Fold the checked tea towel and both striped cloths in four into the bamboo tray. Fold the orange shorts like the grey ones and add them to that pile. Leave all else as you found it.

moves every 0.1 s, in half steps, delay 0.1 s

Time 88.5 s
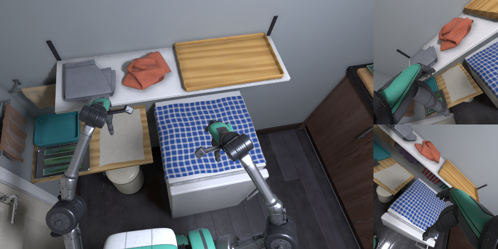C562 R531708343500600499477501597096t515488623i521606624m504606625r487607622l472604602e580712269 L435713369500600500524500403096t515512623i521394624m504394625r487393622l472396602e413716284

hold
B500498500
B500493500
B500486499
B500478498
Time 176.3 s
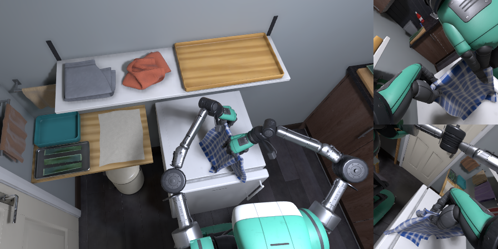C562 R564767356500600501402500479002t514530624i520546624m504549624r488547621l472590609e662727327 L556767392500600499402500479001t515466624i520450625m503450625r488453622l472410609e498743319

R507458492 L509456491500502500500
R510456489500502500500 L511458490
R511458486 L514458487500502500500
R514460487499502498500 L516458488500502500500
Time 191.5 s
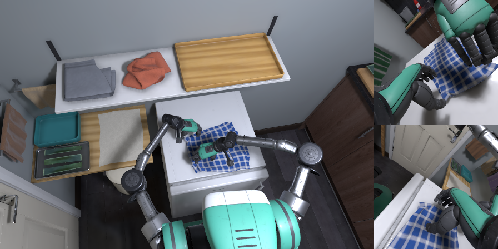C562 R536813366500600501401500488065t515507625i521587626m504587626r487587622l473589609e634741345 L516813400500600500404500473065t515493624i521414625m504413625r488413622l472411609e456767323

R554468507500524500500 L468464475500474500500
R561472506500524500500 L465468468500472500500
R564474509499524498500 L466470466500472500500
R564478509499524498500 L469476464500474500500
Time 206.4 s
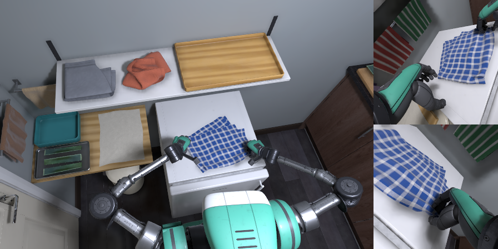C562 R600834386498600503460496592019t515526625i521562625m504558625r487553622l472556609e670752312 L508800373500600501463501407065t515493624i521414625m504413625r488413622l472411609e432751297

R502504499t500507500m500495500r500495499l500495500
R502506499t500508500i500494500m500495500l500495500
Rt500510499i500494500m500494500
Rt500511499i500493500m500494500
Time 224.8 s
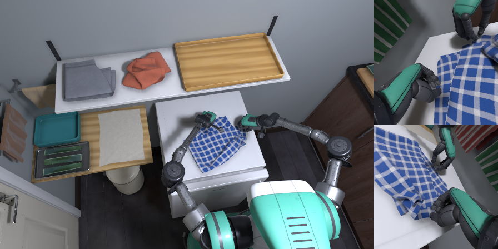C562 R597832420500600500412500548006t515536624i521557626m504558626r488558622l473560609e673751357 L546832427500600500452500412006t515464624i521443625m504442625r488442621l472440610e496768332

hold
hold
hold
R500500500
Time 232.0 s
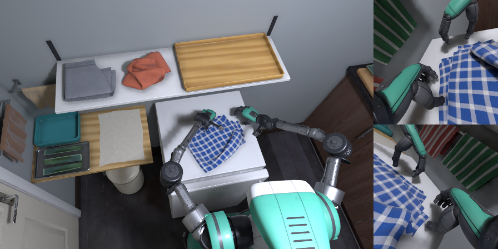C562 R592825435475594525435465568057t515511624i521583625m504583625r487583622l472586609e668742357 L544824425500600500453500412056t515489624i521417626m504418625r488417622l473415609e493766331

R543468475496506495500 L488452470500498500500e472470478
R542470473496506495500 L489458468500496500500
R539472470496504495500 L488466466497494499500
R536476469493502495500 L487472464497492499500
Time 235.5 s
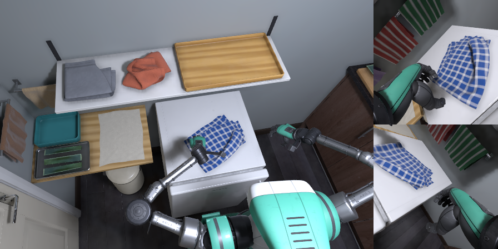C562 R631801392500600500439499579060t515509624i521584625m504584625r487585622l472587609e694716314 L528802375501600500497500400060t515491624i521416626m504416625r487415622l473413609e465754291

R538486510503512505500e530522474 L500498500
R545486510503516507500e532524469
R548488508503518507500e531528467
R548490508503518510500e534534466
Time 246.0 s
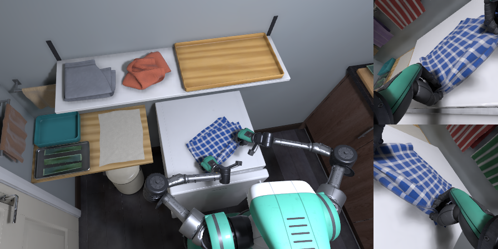C562 R588834401497600504428495569006t516536625i521557625m504557625r487551622l472552609e684763352 L543834365498600505551506414009t515474625i521452625m504448626r488453621l472451609e478764317

Rr500499500
Rl500499500 Lt500489497m500504499
R501508502 L499508498
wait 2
R503506501
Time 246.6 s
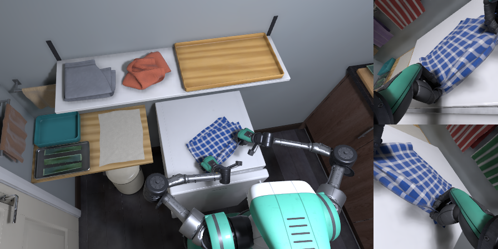C562 R588834401497600504428495569003t517538624i520555624m504557625r487551622l472552609e684763352 L543834364498600505551506414002t516467624i521452625m504450625r488453622l472451609e478764317

hold
hold
R501508502 L499506498
hold
hold
R501506502 L497508499
hold
hold
hold
hold
hold
R503508501
hold
hold
R501506502
hold
R501508502
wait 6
R501502502 L497502499
R501496502 L498498501
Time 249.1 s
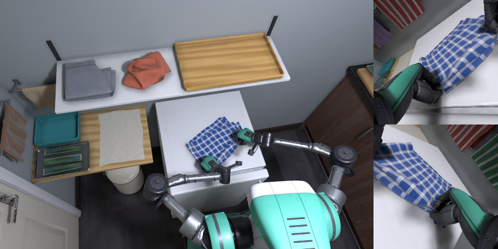C562 R588834401497600504428495569003t517538624i520555624m504556625r487551622l472552609e684764352 L543834364498600505551505414001t516467624i521452625m504450625r488453622l472451609e478764317

R502490504 L497490504
R500482504501502502500 L497480504501502502500
R499472503 L495472504
R499468503501502502500i500496499 L495468504
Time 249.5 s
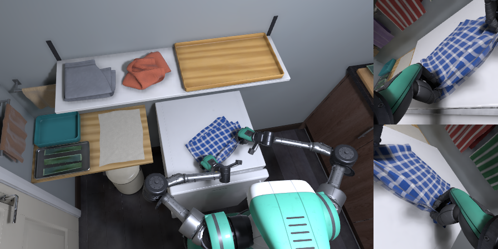C562 R588831401496600504428495570001t516539624i520555624m504555625r487551622l472552609e684763352 L543831365497600505550506414001t516466624i521451625m504451625r488453621l472451609e478764317

R499466503 L496468506500502500500
R499466503501502502500 L496468506501504502500
R499466503t500509497 L496468506
R499468503500502500500 L495466504e494480492
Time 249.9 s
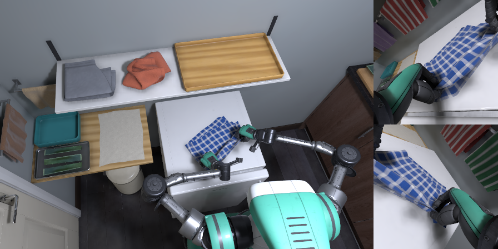C562 R588824402495600504429493571001t516539624i521555625m504555625r487551622l472552609e685761351 L542824366496600505548506413001t516466624i521451625m504451625r488453621l472451609e476761315

R499468503500502500500 L495466504502502499500e496480491
R497466504 L496466506
R499468503501502502500 L495470504501502502500
R499466503e501482497 L495468507501502502500
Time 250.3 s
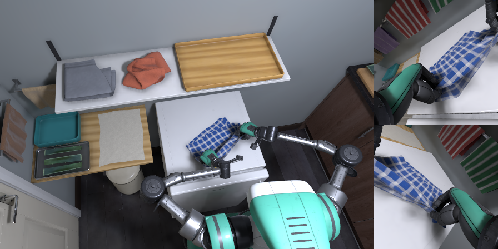C562 R588817403495600505430493571001t516539624i521555625m504555625r487551622l472552609e685759351 L541817368497600506548507412001t516466624i521451625m504451625r488453621l472451609e475757313

R499472503 L495472504
R498476501500502500500 L497476504500502500500
R499482503 L497482504
R501488502 L499488503
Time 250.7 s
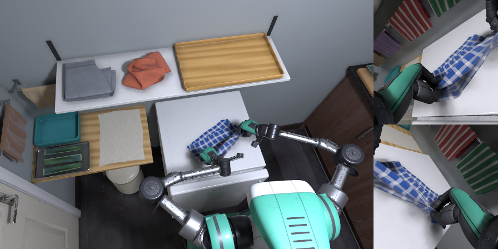C562 R587812403494600505431492572001t516539624i521555625m504555625r487551622l472552609e685756350 L540812369496600506546508412001t516466624i521451625m504451625r488453621l472451609e475755312

R500494500 L500494500501500502500
hold
R500498500
hold
hold
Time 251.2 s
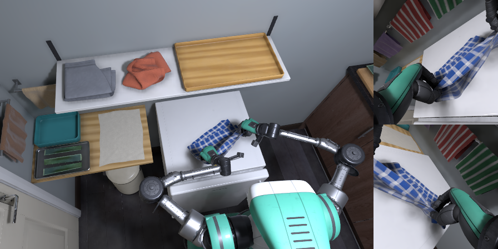C562 R587810404494600505431492572001t516539624i521555625m504555625r487551622l472552609e685755350 L540810369495600507546508412001t516466624i521451625m504451625r488453621l472451609e475754312

hold
L500500500
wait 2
R502494499503502501500 L500494500500502500500
R502486499 L499488503502504499500
R502478499503504501500 L497480504502504499500
R501472497501504502500 L496474506503504501500
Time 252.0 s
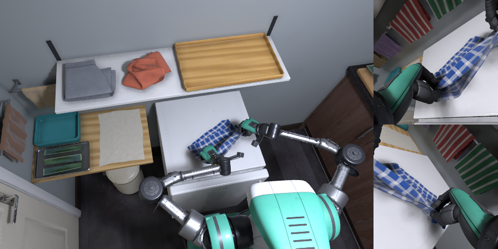C562 R588809404494600506432491573001t516539624i521555625m504555625r487551622l472552609e686755350 L540810369496600507545508411001t516466624i521451625m504451625r488453621l472451609e474754311

R503464496501506502500 L495466509503508501500
R505460497503506501500 L496460511503510501500
R507458497504506503500 L496458511503510501500e496482487
R506456495504508503500 L496456511504508500500e496482487
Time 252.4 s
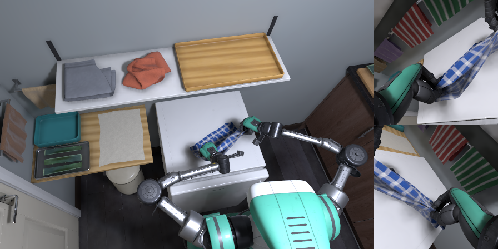C562 R588802403493599508435490575001t516539624i521555625m504555625r487551622l472552609e687753349 L539803371496599509540510409001t516466624i521451625m504451625r488453621l472451609e473752309

R505458493504508503500 L497458512504508500500e497484488
R506458495503506501500 L497458512503510501500
R506458495503508501500 L495458513503510501500
R505458493504510503500e505482493 L495458513504510500500
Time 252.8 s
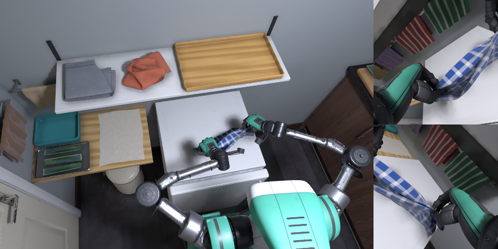C562 R589793402492599511439486578001t516539624i521555625m504555625r487551622l472552609e688751347 L539794374496599512534513407001t516466624i521451625m504451625r488453621l472451609e472749307

R505458491504512503500e505480491 L497458512504512500500
R506456490505514502500e503480492 L497456512507514501500
R507460488505514502500 L496460511507514501500
R507462488506514504500 L497460512507516501500
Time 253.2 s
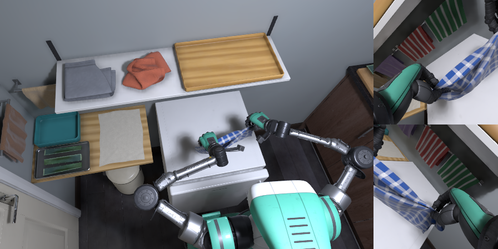C562 R591784401491599515447483583001t516539624i521555625m504555625r487551622l472552609e689747346 L538785377496599516526516405001t516466624i521451625m504451625r488453621l472451609e471747304

R507458488506514504500 L498456514507516501500
R508460485505514502500 L500458513507516501500
R509460482505516502500 L497458512507514501500
R509460482505514502500 L497460512507514501500
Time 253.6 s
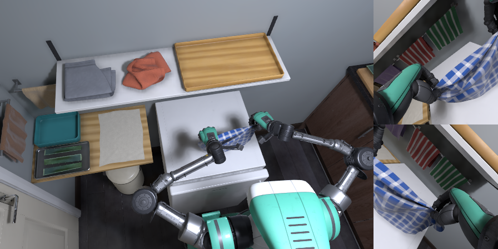C562 R592776399491598520456478587001t516539624i521555625m504555625r487551622l472552609e690745344 L538777380498598521515521403001t516466624i521451625m504450625r488453621l472451609e470746301

R508466485504512503500 L497466512504512500500
R506472486504510503500 L499472512504510500500i500506498
R504480489503508501500 L500476509504508500500
R503484492502506499500 L500484504503506501500t500491498e499492494
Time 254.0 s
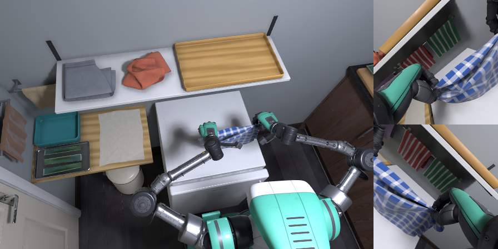C562 R594769395491597524465474590001t516539624i521555625m504555625r487551622l472552609e690742343 L537769383499597525506525403000t516466624i521451625m504451625r488453621l472451609e469746299

Rt500509497 L501492502
Lm501503499
L500498500t500490497
hold
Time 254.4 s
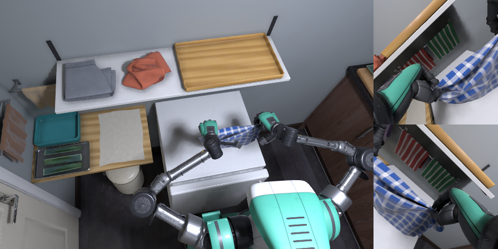C562 R594767394492596525467474591001t516540624i521555625m504555625r487551622l472552609e690741343 L537767383500597526503526403000t516466624i521451625m504450625r488453621l472451609e469745299

R502500499501500502500
hold
R499496498 L502496499
R499486498e497498504 L501488497e500504504
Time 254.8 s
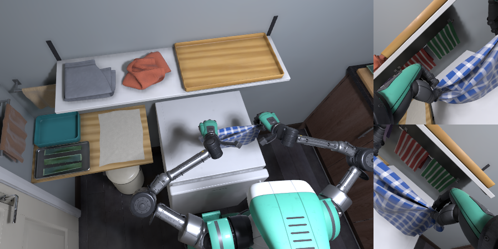C562 R594767394491596525467473591001t516540624i521555625m504555625r487551622l472552609e690741343 L537767383500597526503526403000t517466624i521451625m505450625r488453621l472451609e469745299

R501474497e498498505 L501476497e500504504
R501464497e497490504 L499466498e502492504
R501458497e495486504 L501460497e504484505
R502448499e493478503 L501448497e506476504
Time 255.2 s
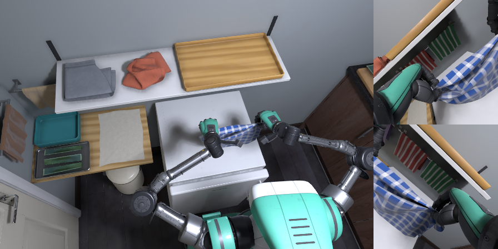C562 R594763394491596525467473591001t516540624i521555625m504555625r487551622l472552609e690741343 L537763383500597526503526403000t517466624i521451625m505450625r488453621l472451609e470745300

R500442500e492472502 L500442500e508470503
R500456500e496472500 L500454500e504472500
R500460500e495472498 L500460500e506472499
R500458500502500499500e496470497 L500458500e503472496
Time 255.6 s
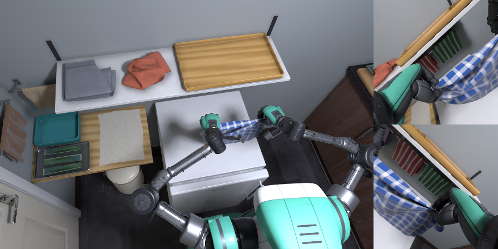C562 R594752394491596525467473591001t516540624i521555625m504555625r487551622l472552609e688735344 L537752383500597526503526403000t517466624i521451625m505450625r488453621l472451609e471739301

R500460500e495472498 L500460500e505470497
R500460500e495470498 L500460500e503470496
R500458500e496470497 L500460500e505468496
R500458500e496468497 L500458500e504470498
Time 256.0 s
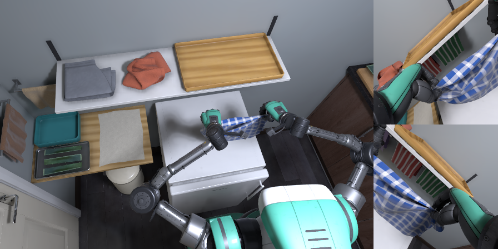C562 R594743394491596526467473590001t516540624i521555625m504555625r487551622l472552609e687729343 L537743383500597526503526403000t517466624i521451625m505450625r488453621l472451609e472732300

R500460500e496468497 L500458500e504470498
R500460500e497468499 L500460500e504468498
R500454500e496468500 L500454500e504464500
R500460500e496470500 L500460500e504468500
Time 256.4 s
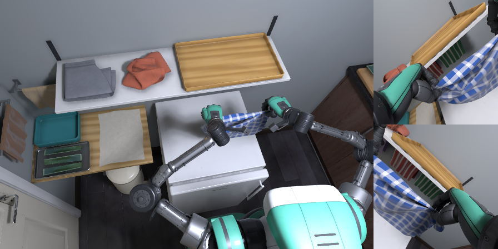C562 R594734394491596526467473590001t516540624i521555625m504555625r487551622l472552609e687722343 L537734383499597526503526403000t517466624i521451625m505450625r488453621l472451609e473725300

R500460500e496472500 L501462502e504472500
R501456502e496468500 L501456502e504468500
R501454502498500501500e494466501 L500452500e505466502
R500456500e494468501 L500456500e505468502
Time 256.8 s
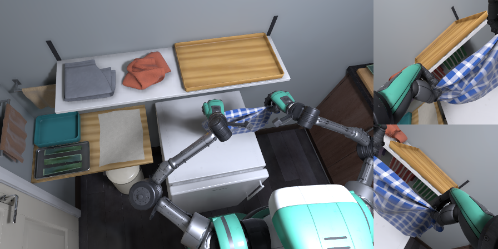C562 R594725394491596526467473590001t516540624i521555625m504555625r487551622l472552609e686716343 L537725383500597526503526403000t517466624i521451625m505450625r488453621l472451609e474719301

R500454500e493470503 L500454500e506470504
R500458500e493474503 L500458500e505472502
R500464500e493478503 L500466500e504474500
R500474500e493486503 L500476500e506486504
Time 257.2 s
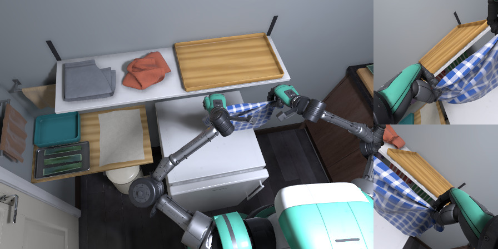C562 R594715394491596525467473591001t516540624i521555625m504555625r487551622l472552609e684709343 L537715383500597526503526403000t517466624i521451625m505450625r488453621l472451609e476711302

R500486500e491500504 L500486500e508502507
Re493510503 Le505510506
hold
R500496500 L500496500
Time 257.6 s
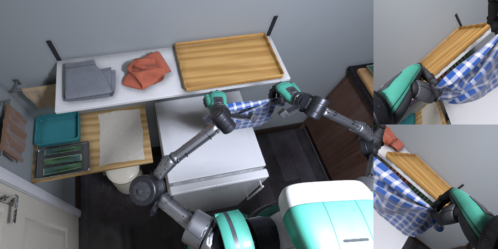C562 R594713394491596525467474591001t516540624i521555625m504555625r487551622l472552609e683709344 L537713383499597526503526403000t517466624i521451625m505450625r488453621l472451609e476711302

hold
hold
hold
hold
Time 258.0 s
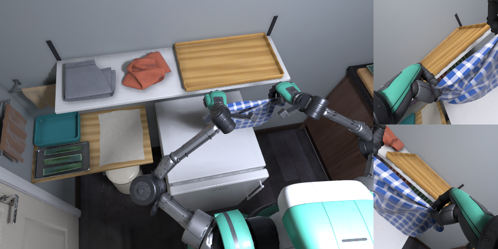C562 R594712394491596525467473591001t516540624i521555625m504555625r487551622l472552609e683709344 L537712384499597526503526403000t517466624i521451625m505450625r488453621l472451609e476711303

hold
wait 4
B501499500
hold
B502499500
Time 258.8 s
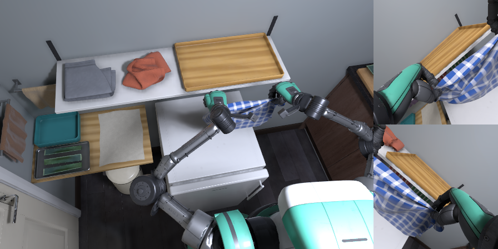C562 R594712394491596525467473591001t516540624i521555625m504555625r487551622l472552609e683709344 L537712383499597526503526403000t517466624i521451625m505450625r488453621l472451609e477711303

B503499500
B503499500
B503498500
B504498500
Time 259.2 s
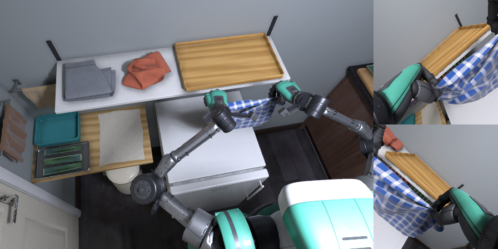C562 R595712396491596525467473591001t516540624i521555625m504555625r487551622l472552609e683709345 L537712385499597526503526403000t517466624i521451625m505450625r488453621l472451609e477711304

B504498500
B504498500
B505498500
B505498500
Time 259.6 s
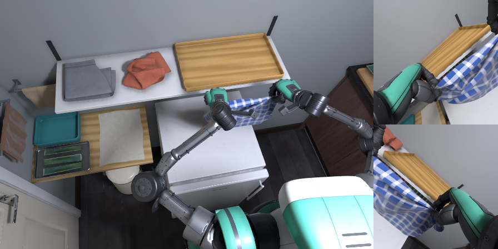C562 R595712397491596525467473591001t516540624i521555625m504555625r487551622l472552609e684709347 L538712386499597526503526403000t517466624i521451625m505450625r488453621l472451609e477711306

B505498500
B497502500
B491505499
B490505499
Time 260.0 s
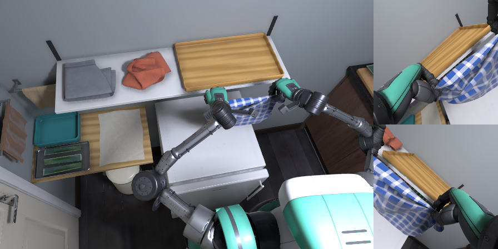C562 R595712398491596525467474591001t516540624i521555625m504555625r487551622l472552609e684709347 L538713387499597526503526403000t517466624i521451625m505450625r488453621l472451609e477711306

hold
hold
hold
hold
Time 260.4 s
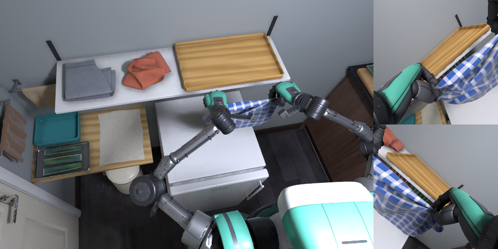C562 R594712394491596526467473590001t516540624i521555625m504555625r487551622l472552609e683709345 L537712383500596526503526404000t517466624i521451625m505450625r488453621l472451609e477711304

hold
hold
hold
hold
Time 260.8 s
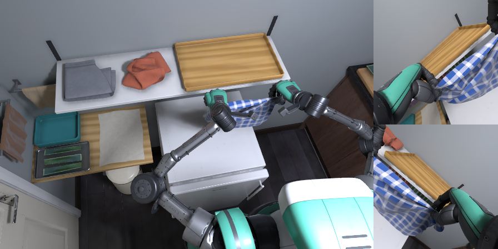C562 R595712396491596525467474591001t516540624i521555625m504555625r487551622l472552609e683709345 L538713385499597526503526403000t517466624i521451625m505450625r488453621l472451609e477711304

hold
hold
hold
hold
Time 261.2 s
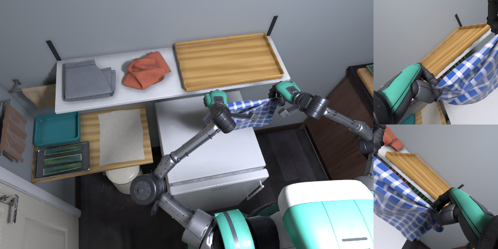C562 R595712395491596525467473591001t516540624i521555625m504555625r487551622l472552609e683709345 L537712384499597526503526403000t517466624i521451625m505450625r488453621l472451609e477711303

hold
hold
hold
B498501500
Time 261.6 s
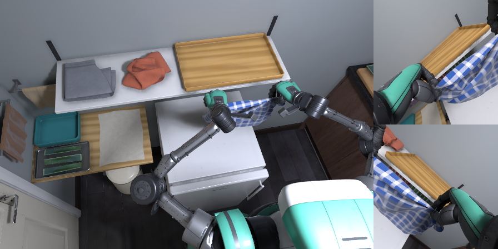C562 R595712395491596525467473591001t516540624i521555625m504555625r487551622l472552609e683709345 L537712384499597526503526403000t517466624i521451625m505450625r488453621l472451609e477711303

B496502500
B495502500
B496502500
B501500500
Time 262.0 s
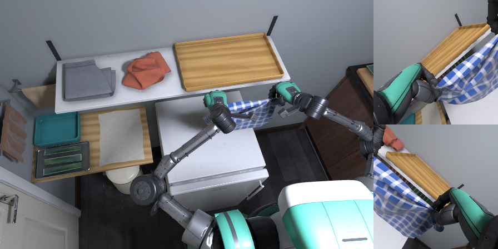C562 R594712394491596525467474591001t516540624i521555625m504555625r487551622l472552609e683709343 L537712383499597526503526403000t517466624i521451625m505450625r488453621l472451609e476711302

hold
hold
hold
hold
